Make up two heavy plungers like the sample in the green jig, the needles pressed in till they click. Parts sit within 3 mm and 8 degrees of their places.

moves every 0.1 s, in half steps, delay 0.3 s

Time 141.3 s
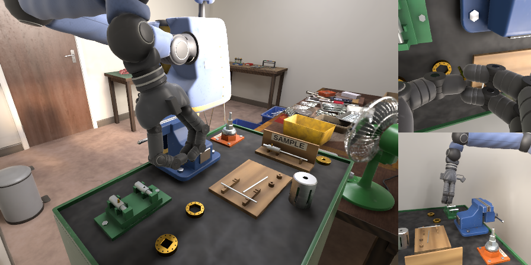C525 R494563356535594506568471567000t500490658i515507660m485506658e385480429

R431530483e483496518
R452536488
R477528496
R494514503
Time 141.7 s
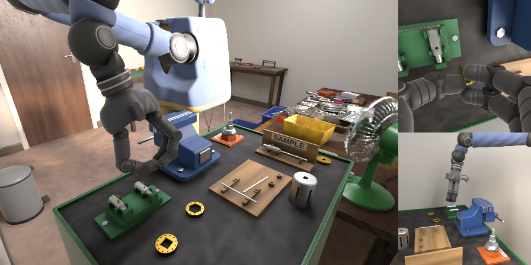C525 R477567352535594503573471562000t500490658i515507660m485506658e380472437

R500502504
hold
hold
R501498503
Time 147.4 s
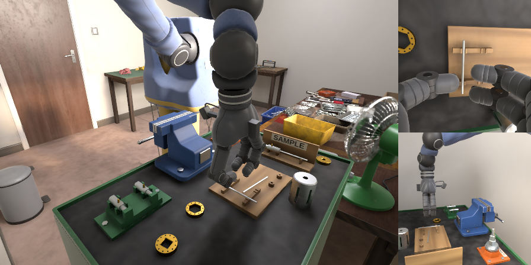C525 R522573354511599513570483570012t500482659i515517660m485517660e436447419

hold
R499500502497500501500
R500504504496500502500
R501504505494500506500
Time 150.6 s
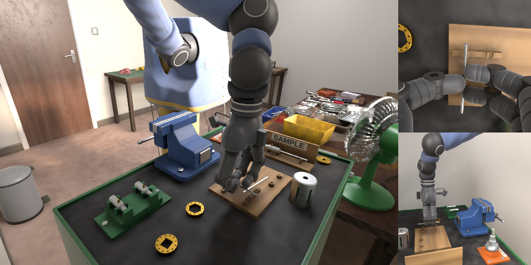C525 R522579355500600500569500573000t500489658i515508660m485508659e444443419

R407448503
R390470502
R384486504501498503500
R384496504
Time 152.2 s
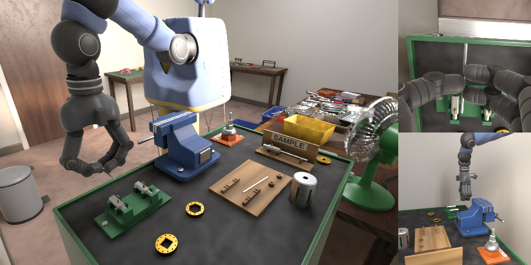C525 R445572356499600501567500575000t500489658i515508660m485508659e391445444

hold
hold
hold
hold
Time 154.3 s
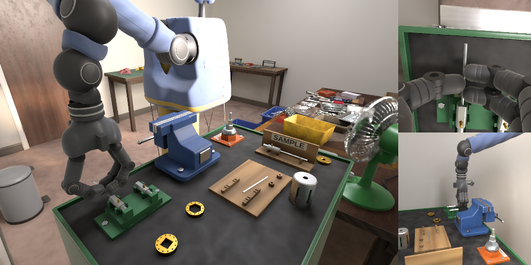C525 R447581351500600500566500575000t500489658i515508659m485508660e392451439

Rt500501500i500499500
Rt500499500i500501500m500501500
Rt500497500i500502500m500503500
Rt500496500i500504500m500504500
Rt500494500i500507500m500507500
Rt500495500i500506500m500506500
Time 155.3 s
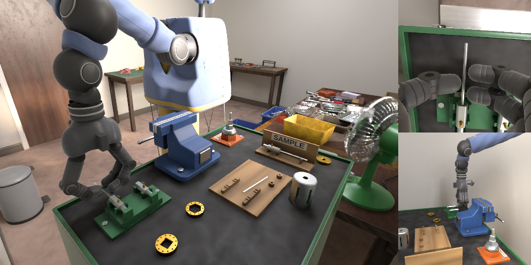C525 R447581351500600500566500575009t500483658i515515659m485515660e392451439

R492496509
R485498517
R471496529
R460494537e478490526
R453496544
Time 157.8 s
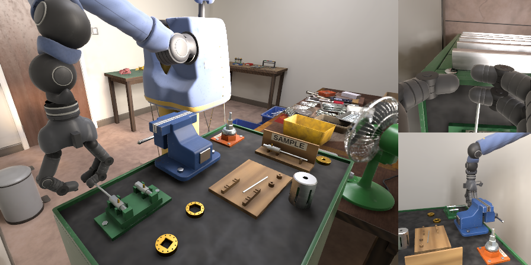C525 R431584358500600500567501575012t500482658i515516660m485516660e384449448

R505496499
R498496503500500500500
R492498509
R487498513
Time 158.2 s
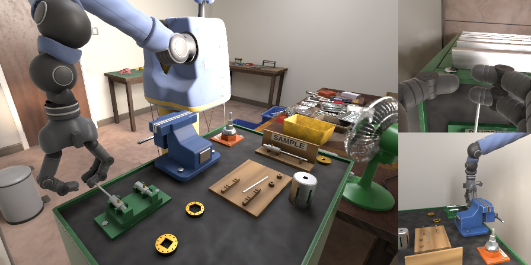C525 R431583358500600500566501575012t500482658i515517660m485516660e384449448

R485498517
R490496513
hold
hold
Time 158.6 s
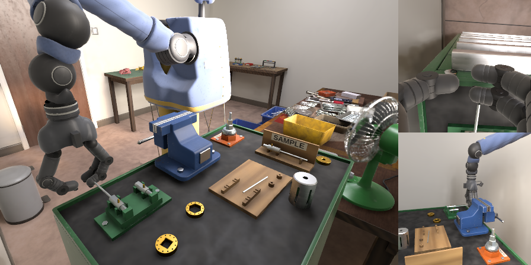C525 R430584359500600500566500575013t500482658i515517660m485517660e383448449

hold
R501484503t500503501i500496500m500496500
R502468504t500502499i500498499m500498499
R510444506t500503500i500497500m500497500
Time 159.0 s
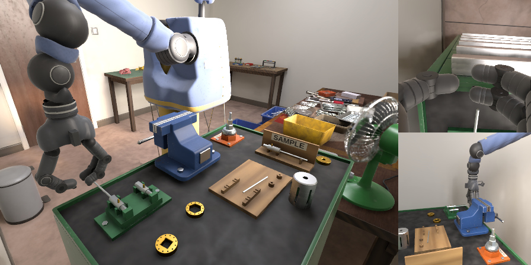C525 R428584360500600500566500575013t500482658i515517660m485517660e382448450

R525426505500498500500t500501499i500499499m500499499
R554420506500486500500t500501500i500499500m500499500
R584432508502474501500i500499499m500498499
R604456508503462502500t500499500i500501500m500500501
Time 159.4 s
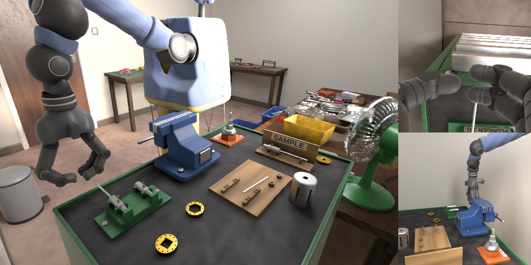C525 R429578361500600500566501575008t500484658i515515660m485515660e383445452

R614478507503452502500t500500501i500500501e570476460
R615492510503450499500e572482457
R617496511503448499500i500499500
R617496511503448499500
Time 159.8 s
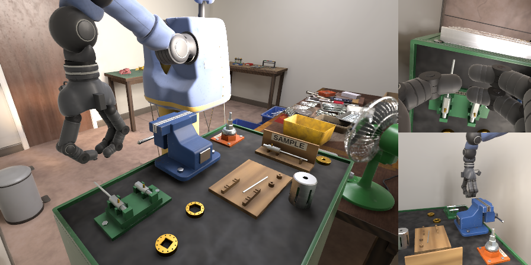C525 R446564361499600500552500586006t500485658i515514659m485513660e392437450

R617496511503448499500
R617496511504448498500
R618496509504450498500m500500499
R618498509504450498500
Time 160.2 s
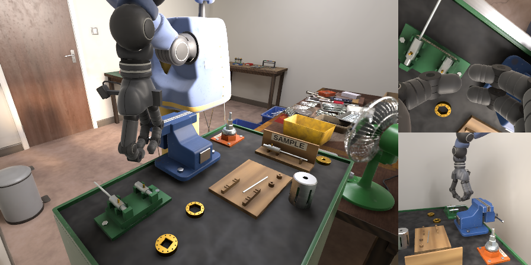C525 R471563363497600502516498599007t500485659i515514660m485514661e409431442

R618498509502448497500e576510461
R615496510502448497500e558534453
R615498510504450498500e563536451
R615506510504458498500e571538451
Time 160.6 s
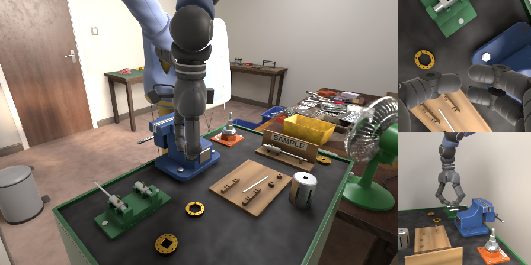C525 R497563364496600504477495597006t500485659i515513660m485514660e431427435

R613516509502468497500e569544450
R590532509501482498500e555554451
R568544507499492497500e545548459
R535542504499498497500e528536472
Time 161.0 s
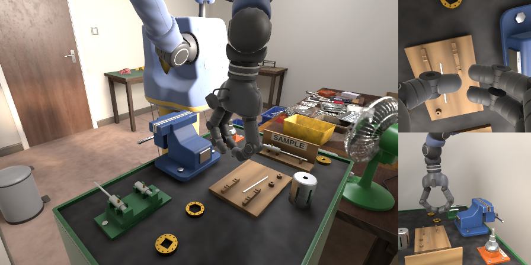C525 R522564365495600505444493582006t500485659i515513660m485514660e446432426

R512528503
R500512504
hold
hold
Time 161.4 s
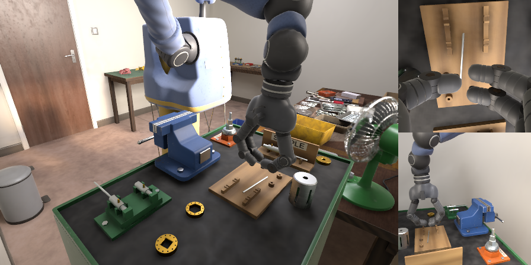C525 R537573366495600506436492577006t500485659i515513660m485514660e456440419

hold
R501504503498500499500
R500512504497502498500
R500522504494502494500
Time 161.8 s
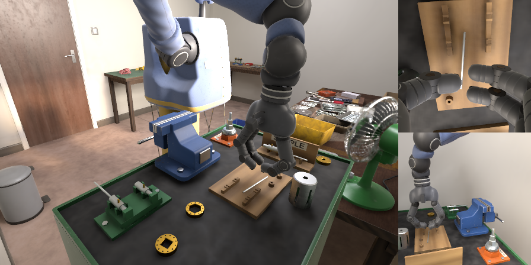C525 R538575366496600505437493577006t500485659i515513660m485514660e456442418

R497530505491500492500
R497534505
R500532504497500498500
R501526503
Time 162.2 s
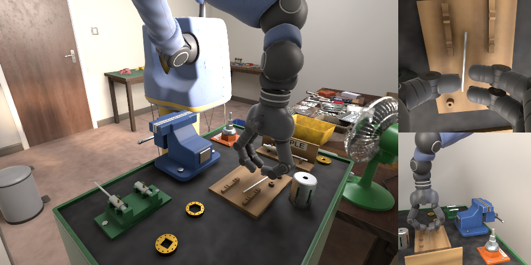C525 R538578366498600503437496578006t500485659i515513660m485514660e454443417

R501516503t500504499i500496500m500496500
Rt500505499i500495500m500495500
Rt500505500i500495500
Rt500504500i500496500m500496500
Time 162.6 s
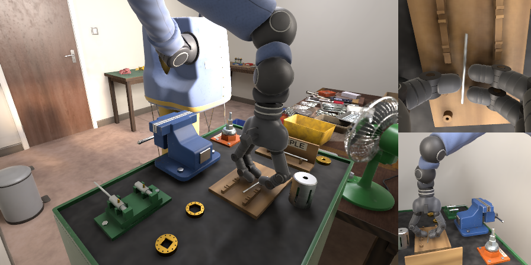C525 R538586366500600500437500578006t500485659i515513660m485514660e452447415

Rt500500499i500499500m500499500
R501492503t500501498i500498499m500498499
R501484503
R501474503t500503499i500498499
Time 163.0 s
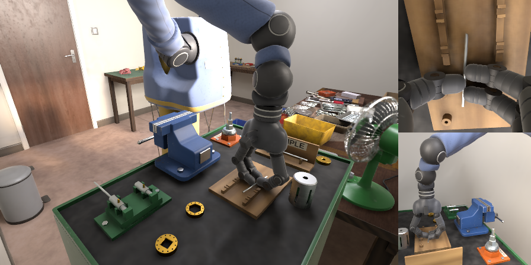C525 R538587367500600500437500578000t500490659i515509660m485509660e452448415

R498470503
R499478502
R501490503
hold
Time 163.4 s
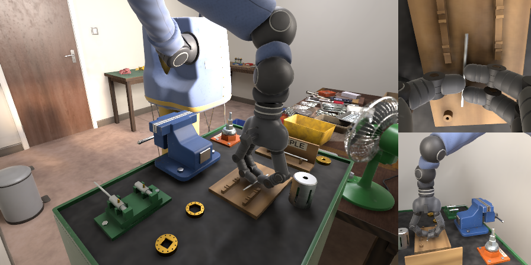C525 R538584366500600500437500578000t500489658i515508660m485508660e451446416

hold
R498484503
R495466504
R484442504500504500500
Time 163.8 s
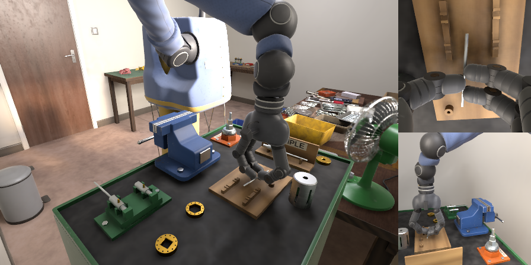C525 R538582366500600500437500578000t500490659i515508660m485509660e451445417

R468426502500508500500
R438426503500526500500e433492519
R407440501500544500500
R389464499500556500500
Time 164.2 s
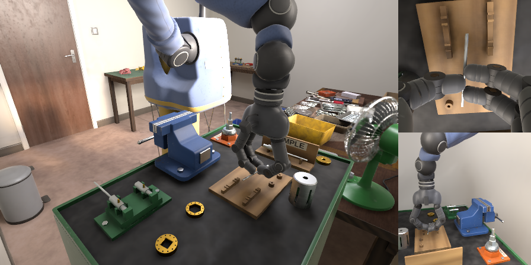C525 R536576366500600500438500578000t500490659i515508660m485509660e448442419

R382484500502564501500
R379494501502566501500
R381498502501564503500
R391498503501560503500
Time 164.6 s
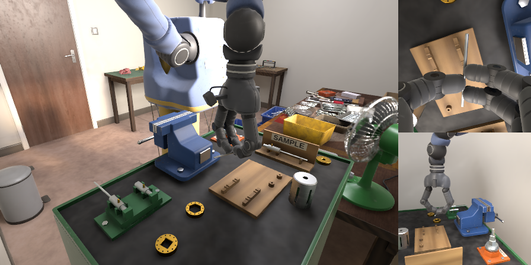C525 R518563366501600499463501593000t500490659i515508660m485509660e428443424

R401496502501554503500
R406498502501550503500e447506531
R404500501501552503500e467460548
R400500501501554503500e476444556
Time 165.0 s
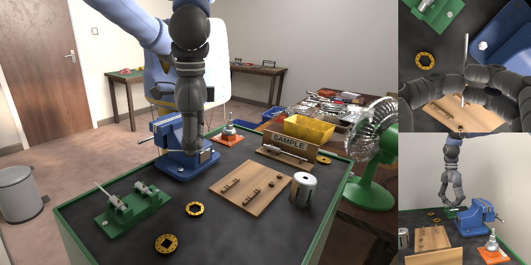C525 R493563366502600500509500600000t500490659i515508660m485509660e405453429

R394514503501554503500e462480545
R393534500499548502500e445522530
R418558498499530502500e453542509
R449570500499512502500e474542494
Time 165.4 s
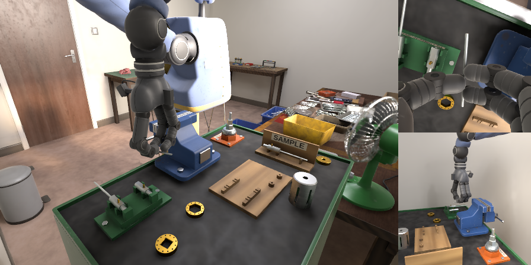C525 R473564366501600500546499589000t500490659i515508660m485509660e394448439

R477556503499504502500
R495534504
R500512504
hold
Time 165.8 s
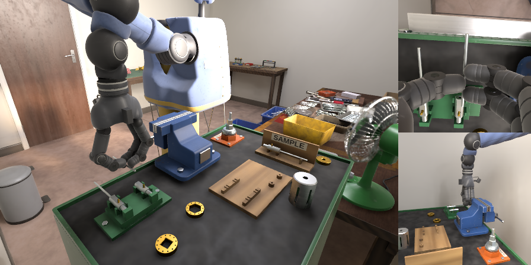C525 R456573366501600500566500575000t500490659i515508660m485509660e384454443

hold
hold
R503496502
R505498499502498501500
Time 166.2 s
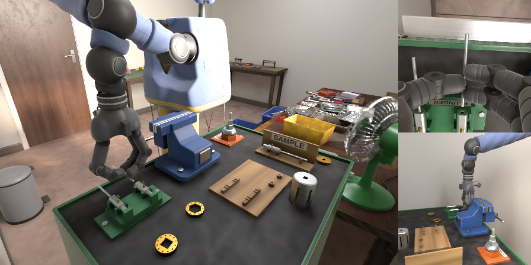C525 R454580366500600500567500574000t500490659i515508660m485509660e383457443

R508498498
R509498496
R509498496
R506496497
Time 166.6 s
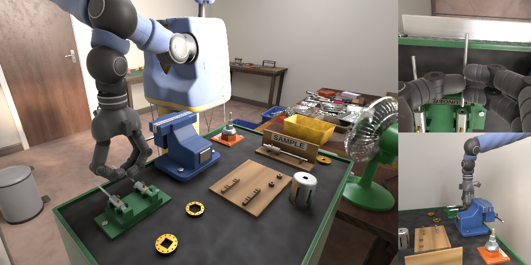C525 R454580366500600500567500575000t500490659i515508660m485509660e384457442

R506496497
R508496498
R509498496
R510496494
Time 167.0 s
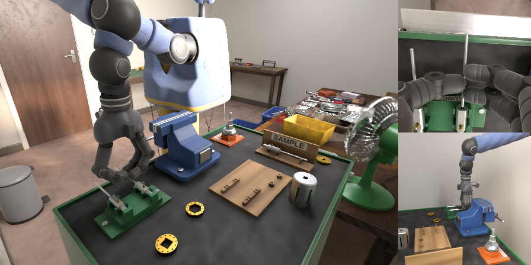C525 R456581364500600501566500575000t500490659i515508660m485509660e386457440

R510496494
R509496496
hold
hold
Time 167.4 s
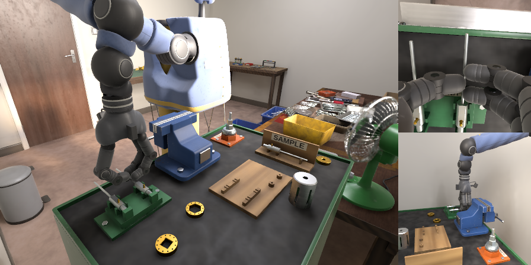C525 R458581362500600501566500575000t500490659i515508660m485509660e387458438

hold
hold
Rt500502499
Rt500501500i500499500m500499500
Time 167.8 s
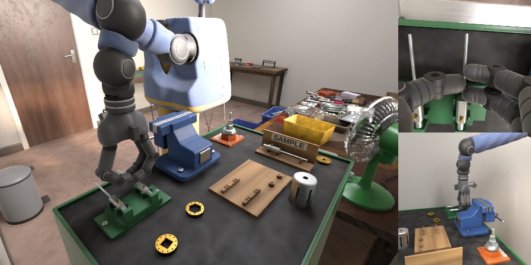C525 R459581361500600501566500575000t500490659i515508660m485509660e388458437

Rt500499500i500501500m500501500
Rt500498500i500502500m500502500
Rt500496500i500504500m500504500
Rt500494500i500507500m500507500
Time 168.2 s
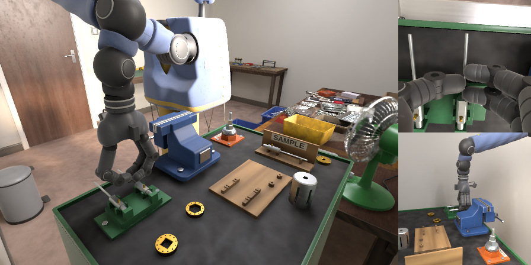C525 R459581361500600501566500575000t500490659i515508660m485509660e388458437

Rt500494500i500507500m500506500
hold
Rm500502500
hold
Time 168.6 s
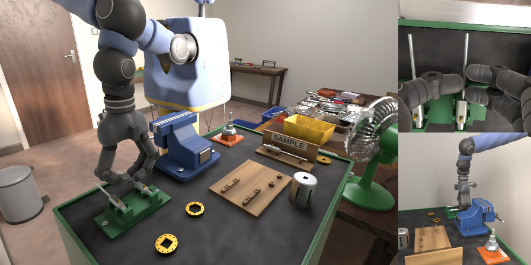C525 R459581361500600500566500575004t500486659i515512660m485512660e388458437

hold
R494496506
R487496513
R476496525
R466496534
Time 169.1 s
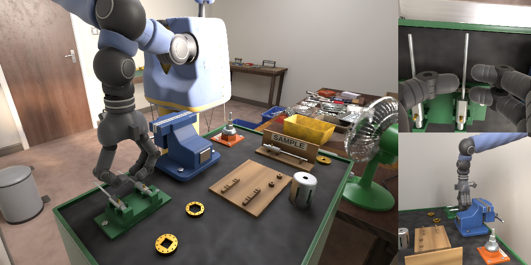C525 R459581361500600500566500575012t500482659i515517660m485517660e388458437

R458496540
R455496541
R455498541
R456500539
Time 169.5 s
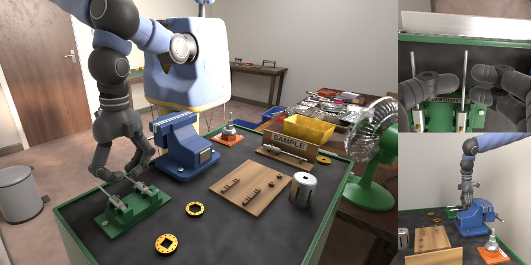C525 R454581366500600500566500575013t500482659i515517660m485517660e384457442

R457506521
R461510503
R475512492
R484508491499500502500
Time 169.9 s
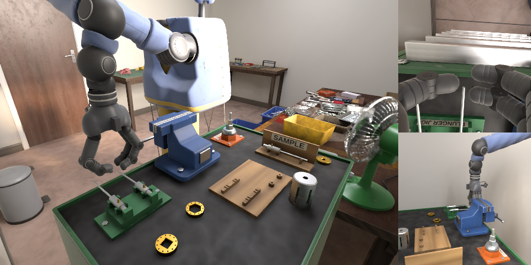C525 R445581374500600500566500575013t500482659i515517660m485517660e377454451

hold
hold
hold
hold
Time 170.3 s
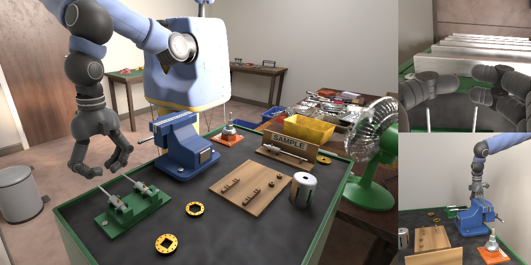C525 R439583373500600500566500575013t500482659i515517660m485517660e376454453

R502498501
R505498499
R509498496
R509496496499502497500
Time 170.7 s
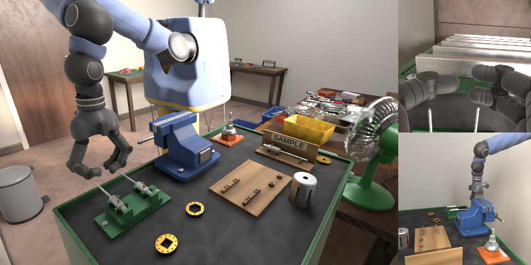C525 R438584373499600500566501575013t500482659i515517660m485517660e376454453

R506496497
R504494498500500500500
R506494497
R506496497
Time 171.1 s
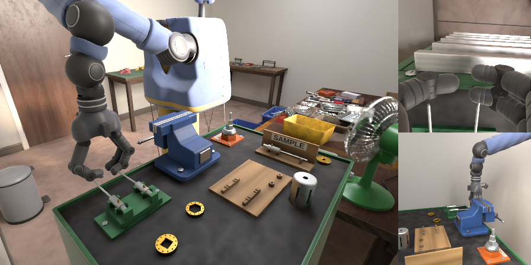C525 R440584371500600500567500574013t500482659i515517660m485517660e376455451

R505496499
R505496499
R505496499
R503496499
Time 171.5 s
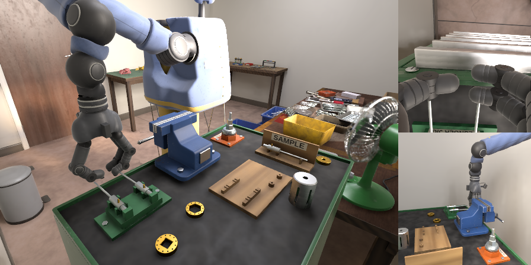C525 R441584370500600500566500575013t500482659i515517660m485517660e377455450

R499496502m500501501
R496498507
R491498511
R486498515
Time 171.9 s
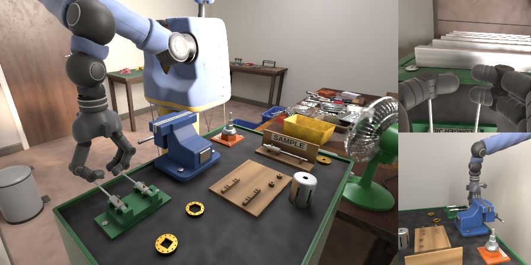C525 R441583370500600500566500575013t500482659i515517660m485517660e377456450

R486496515
R490496513
hold
hold
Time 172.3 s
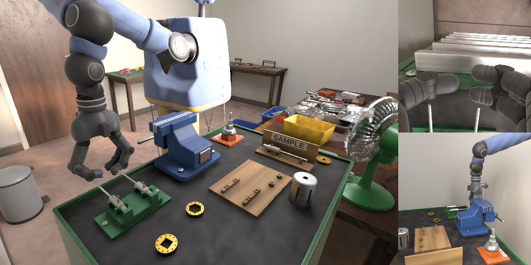C525 R440584371500600500566500575013t500482659i515517660m485517661e376455452

hold
R498486503
R498470503
R500446504
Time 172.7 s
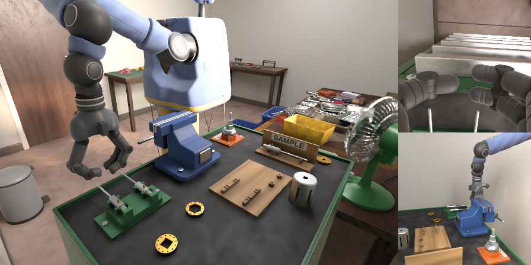C525 R439584373500600500566500575013t500482659i515517660m485517661e375454453

R499426506t500496500i500504500m500504500
R495414509t500487501i500512500m500512500
R490414513t500482503i500520505m500520505e507456532
R484414516t500482508i500518508m500519508
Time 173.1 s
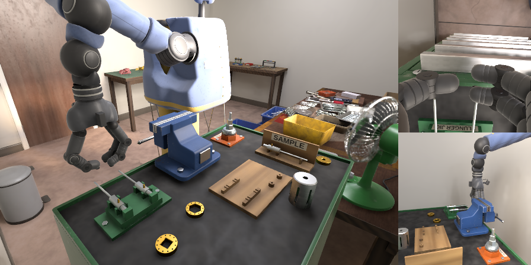C525 R438578373500600500566500575013t500482659i515517660m485517661e375451455

R480416518i500512508m500512507
R478420522t500495504
R477428524i500502501
R483448520
